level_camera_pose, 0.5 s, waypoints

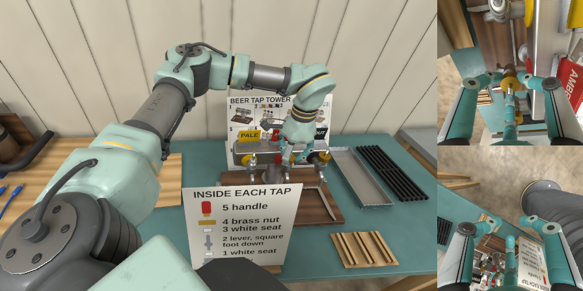R 444 300 -5, 0 100 0, -99 0 -12, 35, tips 0 -25 147, 22 13 147, -22 13 146. L 212 452 446, 0 100 0, -43 0 90, 28, tips 0 22 147, 19 -11 146, -19 -11 147. Base. Head 45 42. Camera 669, 0 67 74, 100 0 0
R611575249500600500401500488035t500500500i500500500m500500500 L553613361500600500457500590028t500500500i500500500m500500500 B500500500 E500500

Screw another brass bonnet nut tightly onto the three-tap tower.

L553613361500600500573500568014t500483492i482513489m520512489
